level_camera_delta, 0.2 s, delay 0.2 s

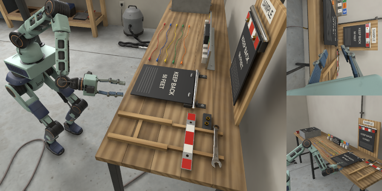R -128 670 789, 97 23 8, 21 -96 18, 56. Base. Camera 750, -1 67 74, 100 1 0

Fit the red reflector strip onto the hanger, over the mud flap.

R517465478447541511500
